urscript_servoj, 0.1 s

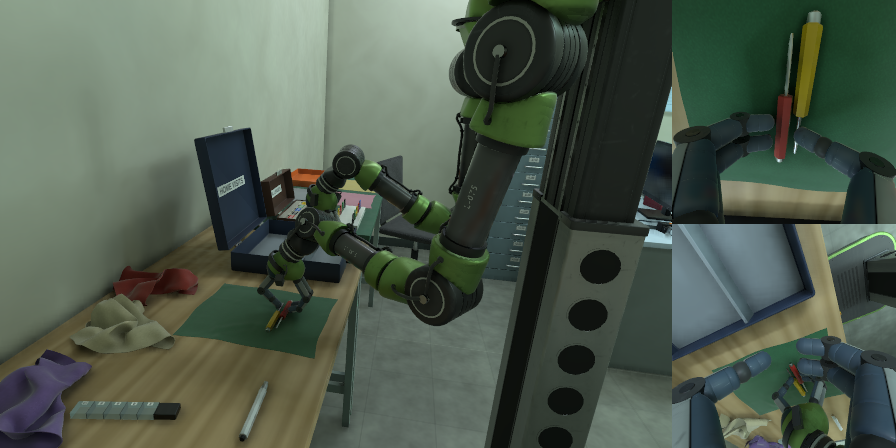R joints -3 -10 131 -10 -83 -158, 441 -209 954, 3 10 -99, -94 33 0, 24, tips 0 -21 129, 12 20 131, -12 20 131. L joints -38 5 94 -25 -68 -139, 480 -36 831, 0 0 -100, 100 1 0, 20, tips 0 19 129, 12 -18 131, -12 -18 131. Torso joints 663. Base. Camera 219 847 1356, 15 -94 -31, -98 -18 5
servoj([-0.0485, -0.1663, 2.2922, -0.1717, -1.4440, -2.7525]) # right
rq_move(206) # right
set_thumb([0.000, -0.021, 0.129]) # right
set_index([0.012, 0.020, 0.131]) # right
set_middle([-0.012, 0.020, 0.131]) # right
servoj([-0.6635, 0.0905, 1.6474, -0.4436, -1.1869, -2.4201]) # left
rq_move(215) # left
set_thumb([0.000, 0.019, 0.129]) # left
set_index([0.012, -0.018, 0.131]) # left
set_middle([-0.012, -0.018, 0.131]) # left
set_torso([0.663])
set_base([0.000, 0.000, 0.0000])

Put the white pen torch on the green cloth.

servoj([-0.6623, 0.0897, 1.6551, -0.4418, -1.1927, -2.4245]) # left
rq_move(204) # left
set_thumb([0.000, 0.024, 0.129]) # left
set_index([0.012, -0.023, 0.131]) # left
set_middle([-0.012, -0.023, 0.131]) # left
set_base([0.000, 0.000, -0.0001])
